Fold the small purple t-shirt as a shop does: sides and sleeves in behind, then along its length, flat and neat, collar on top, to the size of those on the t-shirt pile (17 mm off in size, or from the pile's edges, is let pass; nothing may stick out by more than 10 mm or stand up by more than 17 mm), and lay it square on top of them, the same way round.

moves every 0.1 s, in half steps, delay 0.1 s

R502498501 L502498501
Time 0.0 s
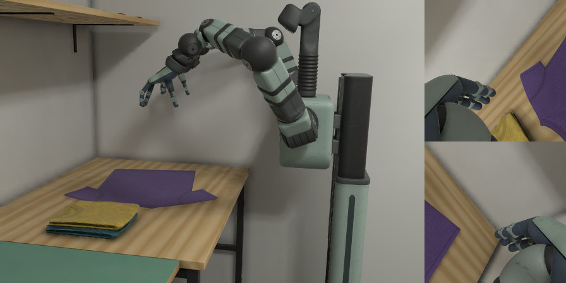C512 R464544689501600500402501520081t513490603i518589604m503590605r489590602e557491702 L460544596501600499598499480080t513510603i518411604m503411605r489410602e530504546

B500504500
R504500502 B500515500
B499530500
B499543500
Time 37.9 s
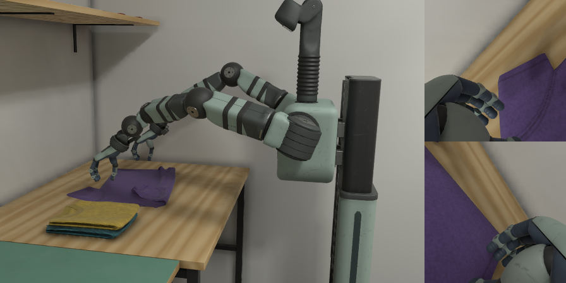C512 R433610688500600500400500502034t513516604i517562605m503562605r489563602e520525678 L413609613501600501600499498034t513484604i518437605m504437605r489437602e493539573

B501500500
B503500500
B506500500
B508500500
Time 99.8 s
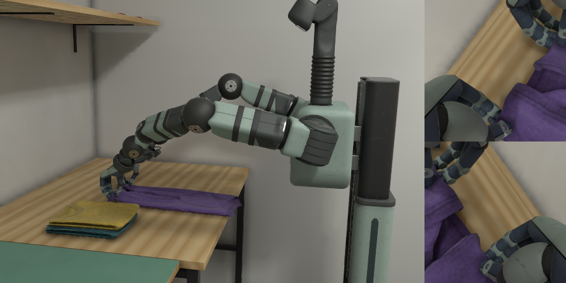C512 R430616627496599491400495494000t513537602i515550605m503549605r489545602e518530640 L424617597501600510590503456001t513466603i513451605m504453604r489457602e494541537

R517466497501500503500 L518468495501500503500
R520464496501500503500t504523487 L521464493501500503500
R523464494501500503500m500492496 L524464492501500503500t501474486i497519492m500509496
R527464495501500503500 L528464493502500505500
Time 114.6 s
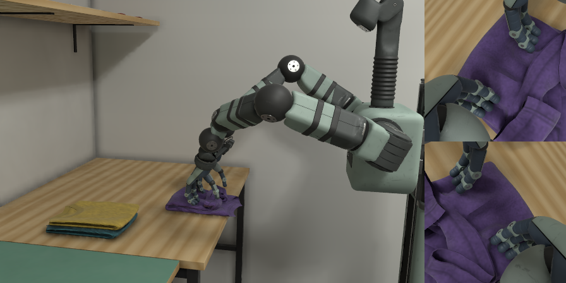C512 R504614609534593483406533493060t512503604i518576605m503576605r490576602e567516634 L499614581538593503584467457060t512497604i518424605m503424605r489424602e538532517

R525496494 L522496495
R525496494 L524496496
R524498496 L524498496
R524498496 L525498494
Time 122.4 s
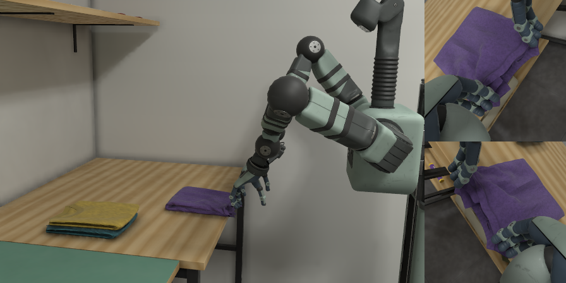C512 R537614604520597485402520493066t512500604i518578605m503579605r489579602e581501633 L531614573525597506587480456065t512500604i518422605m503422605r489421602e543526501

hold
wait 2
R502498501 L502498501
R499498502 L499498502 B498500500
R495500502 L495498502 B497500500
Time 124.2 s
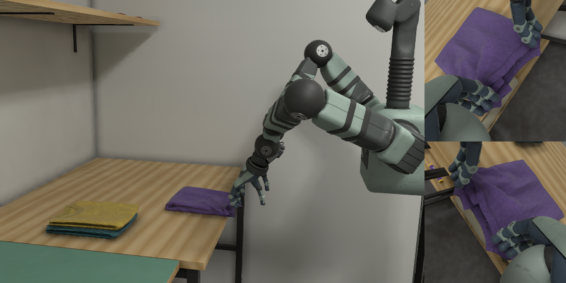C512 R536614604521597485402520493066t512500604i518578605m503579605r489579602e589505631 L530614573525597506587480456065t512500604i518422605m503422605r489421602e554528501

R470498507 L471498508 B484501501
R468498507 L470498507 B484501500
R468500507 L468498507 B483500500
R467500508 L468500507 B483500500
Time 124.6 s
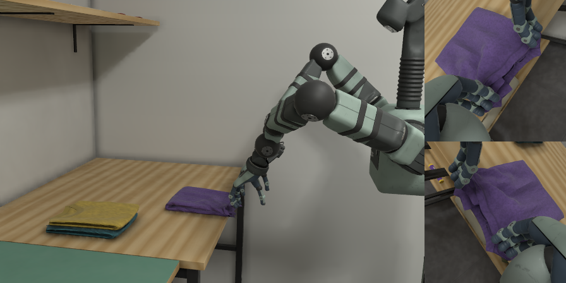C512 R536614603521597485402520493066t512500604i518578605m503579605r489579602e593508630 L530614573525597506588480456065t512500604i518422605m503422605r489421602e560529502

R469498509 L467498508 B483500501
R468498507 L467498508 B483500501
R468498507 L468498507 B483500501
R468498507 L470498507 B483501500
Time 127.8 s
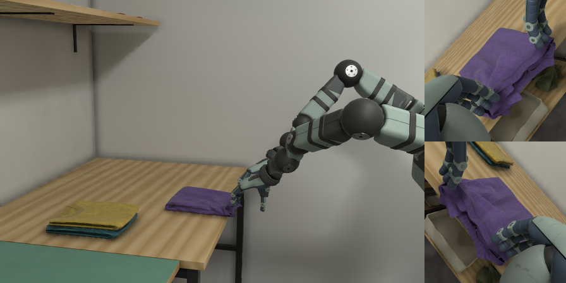C512 R536616604484597483401483498067t512499604i518579605m503579605r489579602e612520628 L530616573492597522591516461067t512501604i518421605m503421605r489420602e585539497

R505506503498504528500 L504508500512496526500
R505506503498504528500r500501500 L504508502513498524500
R503508504498504526500 L501506503513498524500
R501506503499504524500 L501506503511496523500
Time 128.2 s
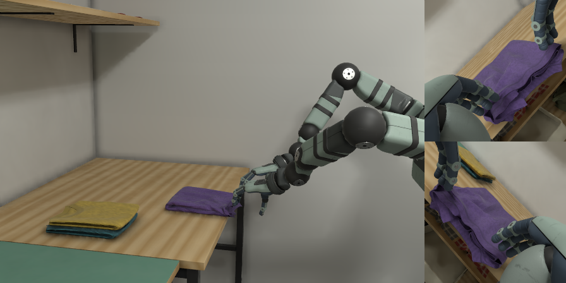C512 R536618605464592482407464502068t512499604i518579605m503579605r489580602e611523630 L530618573474592530587536466067t512501604i518421605m503421605r489420602e584543494

R502508501499504524500 L501506503512496521500
R502506501499504524500 L501508503512498521500e495534496
R502508501498504523500 L499508502510498520500
R500508500498504523500 L499506502510496520500
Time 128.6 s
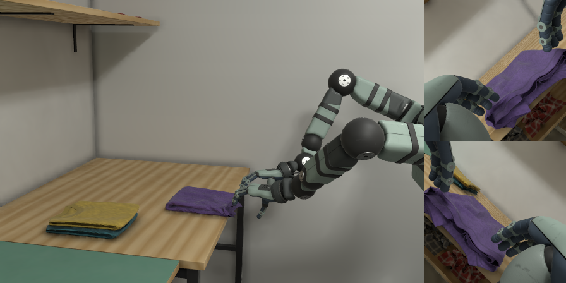C512 R535619605448584483415448505068t512499604i518579605m503579605r489580602e608529630 L529619574459584536581551471067t512501604i518421605m503421605r489420602e583549493

R498506499498504521500 L498506504510498520500
R497506501498504521500 L498506504510498520500
R494506499498502521500 L493504505510498520500
R491508500498502523500 L488506505512496521500
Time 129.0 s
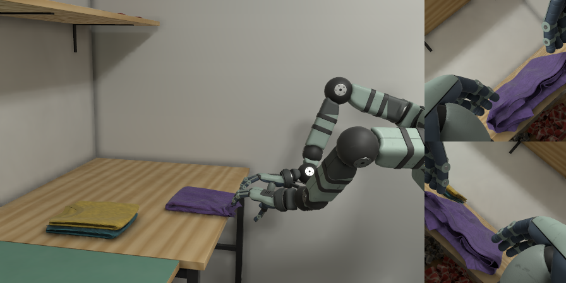C512 R534621605434573484425434508068t512499604i518579605m503579605r489580602e605536626 L527621575445573541572566478067t512501604i518421605m503421605r489420602e582555498

R488508501498504523500 L484506506512496521500
R486508502498504521500 L483506507510498520500
R484506501498504521500 L480504508511498519500
R484504501499502520500 L480504508509498518500
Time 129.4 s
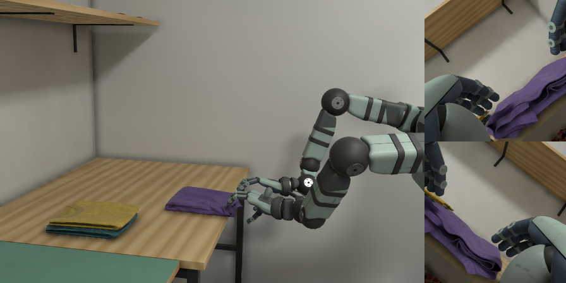C512 R530622605423562485436424510068t512499604i518579605m503579605r489580602e602545621 L523622576436563544563576484067t512501604i518421605m503421605r489420602e581563506

R484504501499502515500 L480502508508498515500
R485502504500502513500 L483502507507498512500
R488502503 L485500504
R488502501500500504500t500501500i500499500r500499500 L488500503r500501500
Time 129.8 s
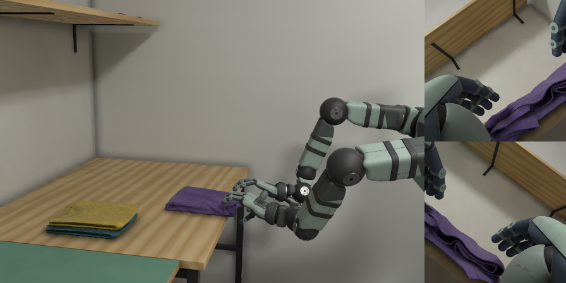C512 R526623606418555485443418511068t512499604i518579605m503579605r489580602e601551619 L518623577430555546557582488067t512501604i518421605m503421605r489420602e581569511

R489500504 L488498503501500503500
R489500504t500502500i500498500m500499500 L489502504t501498500i499501500m500502500
R490502502r500498500 L490502502500500500500t501496500i499502500m500501500r500501500
R490502502t500503500i500498500m500498500r500499500 L490502502t501490500i500505500m500503500r500503500
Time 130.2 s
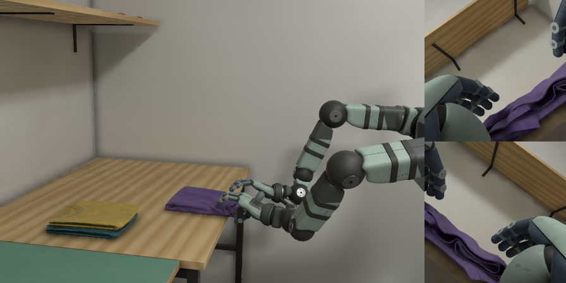C512 R523624606417554485444418511065t512501604i518578605m503578605r489579602e600553620 L515624578430554546556582488063t513498604i517422605m503422605r489421602e581570511

R491502505t500505500i500497500r500497500 L490502502t500498500i500502500r500502500
R491502505t500509501i500495501m500497501 L492502503t500495500i500503500m500503500r500504500
R495502502t500501500i500499500m500498500 Lt500503500i500499500m500501500r500501500
Rt500498500m500499500 L502500501i500500499
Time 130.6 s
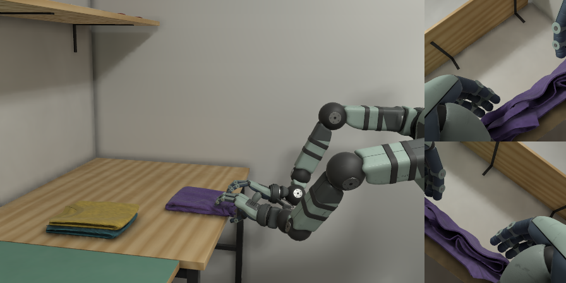C512 R521624607417554485444418511055t513507605i518574606m503576605r489576602e600554621 L513624578430554546556582488056t513494605i518425605m503425605r489425602e582571512

Li500499500
hold
hold
R503502499 L502504501
R503508499 L502508501
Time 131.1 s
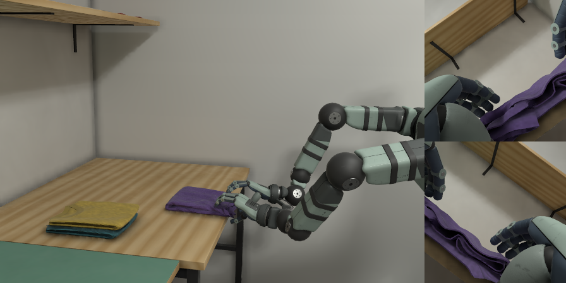C512 R521624607417554485444418511060t512503604i518575605m503575605r489576602e600555621 L513624578430554546556582488060t513497605i518424605m503425605r489424602e582572512

R502512501 L503512499
R502510501 L503514499
R502510501 L503514499
R503508499 L503510499
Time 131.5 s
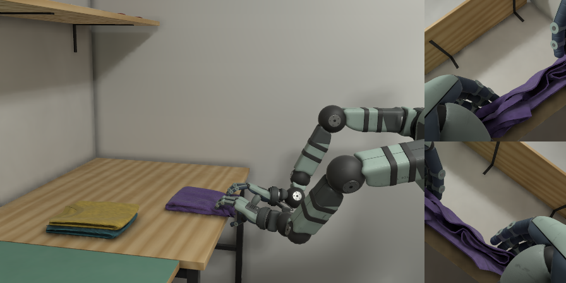C512 R521627607417554485444418511060t512503604i518575605m503576605r489576602e600557621 L513628578430554546556582488060t513497605i518424605m503424605r489424602e582574513

R503504499 L502504501
L502500501
hold
hold
hold
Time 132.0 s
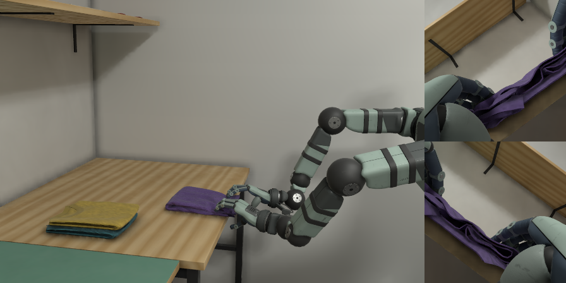C512 R521628607417554485444418511060t512503604i518575605m503576605r489576602e600558621 L513629578430554546556582488060t513497605i518424605m503424605r489424602e582575513

R502500501
hold
R502500501 L503500499
R502500501
R502502501
hold
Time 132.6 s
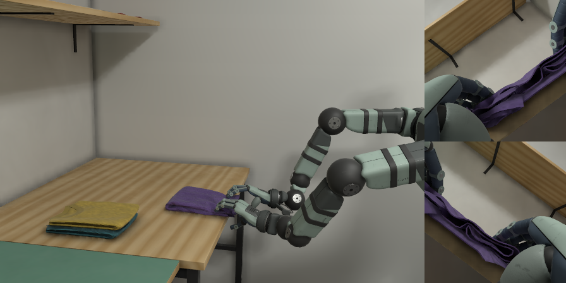C512 R521628607417554485444418511060t512503604i518575605m503576605r489576602e600558621 L513629578430554546556582488060t513497605i518424605m503424605r489424602e582575513

R503500499
R503498499t500502500i500498500m500498500r500499500 L504496500t500498500i500501500m500502500r500501500
R503496499t500504500i500497500m500499500r500495500 L507496499m500501500r500504500
R504496500t501510500i500494500m500497500r500493500 L505496498t500491500i500505500m500503500r500506500
R504496500t500502500i500497500r500498500 L505494498t500498500i500503500r500502500
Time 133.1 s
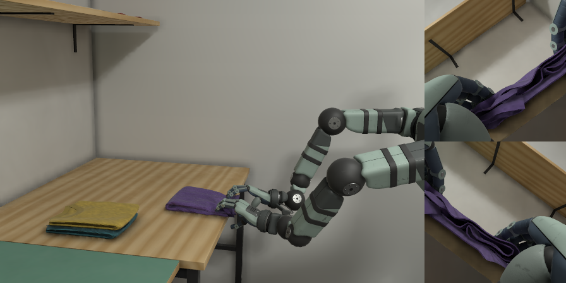C512 R521628607417554485444418511054t513507604i518573605m503575605r489573602e600558621 L514629578430554546556582488056t513494605i518425605m503425605r489427602e582575513

R503494499t500504500i500497500r500497500 L507494499t500497500i500505500m500505500r500503500
R503494499t500512499i500492500m500495500r500495500 L507494499t500498500i500501500m500501500r500504500
Rt500502500i500497500m500497500r500497500 L505494498t500490499i500505500m500502500r500505500
R504496500t500501500i500497500m500495500r500496500 L505494498t499500500i500501500r500501500
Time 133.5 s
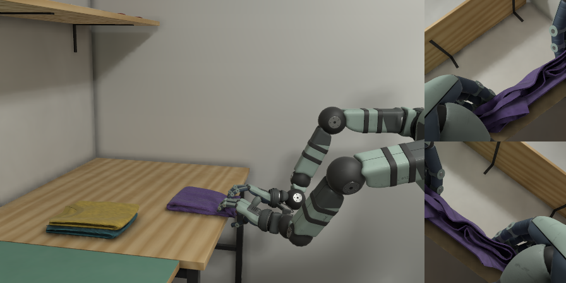C512 R522628607417554485444418511042t513515604i518568605m503571605r489570602e600557621 L515628578430554546556582488049t513491605i518429605m503428605r489430602e582574513

R504494500t500501500i500498500m500499500r500496500 L507494499t500499500i500504500m500505500r500503500
Rt500511499i500493500m500497500r500494500 L507494499t500499500i500505500m500505500r500504500
R503496499t500502500i500498500r500498500 L505494498t500496500m500505500r500505500
R504494500t500500501i500497500m500495500r500496500 L505494498t500496500i500505500m500505500r500505500
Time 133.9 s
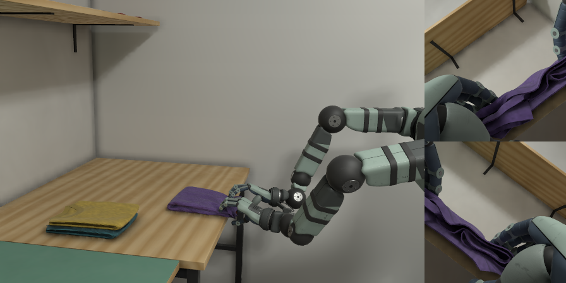C512 R522627607417554485444418511035t513519604i518564605m503569605r489566603e600556621 L516627578430554546556582488041t513487604i517433605m503433605r489433603e582573512

Rt500498500i500497500m500495500r500495500 L507494499t500496500i500505500m500505500r500505500
R503494499t500501500i500496500m500495500 Lt500496500i500505500m500505500
Rt500503500i500495500m500495500r500495500 L504496500t500494499i500504499m500502499r500505500
R502496501t500503500m500495500r500496499 L504498500t501482496i500510498m500505499r500505500
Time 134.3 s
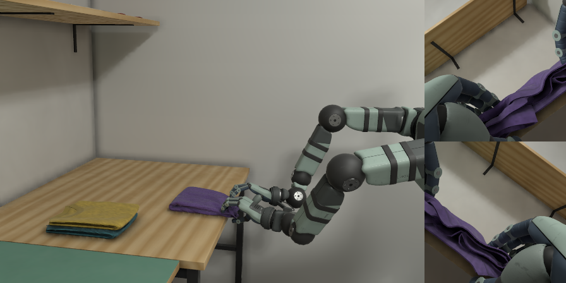C512 R522626606417554485444418511032t513518604i518561605m503564605r489562603e600556621 L516626578430554546556582488031t513482604i517439605m503438605r489438603e582572512

R504498502m500495500 Lt502472490i500516495m500509497r500505500
Rt500506499i500496500m500498500r500496500 L503502499t503474490i500516496m500509498r500504499
R503500499t501516496i499490498m500496499r500494500 Lt502485494m500508498r500505499
Rt502522493i499487496m500494498 L504502500t500496499i499508498m500504499r500505500
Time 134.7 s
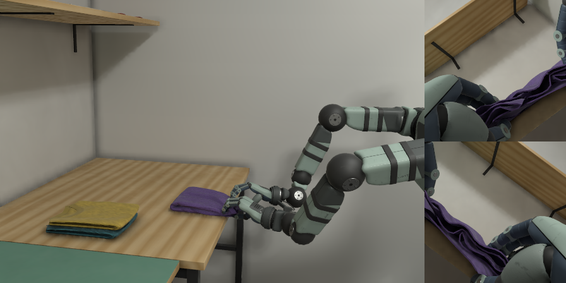C512 R522626607417554485444418511023t513523604i518557605m503560605r489559602e600555621 L516626577430554546556582489005t514463599i518447604m503444604r489443602e582572512

Rt501514495i500490497r500494500 Lt500500501i499506499m500503500r500505500
R502504501t500503500i500495499r500495500 Lt499502502i499505500r500505500
R502504501t500497501i500496499m500498500 L502502501t499504502i500503500m500502501
R503502499t499496502i500497500r500496499 Lt500504502i500502500r500505499
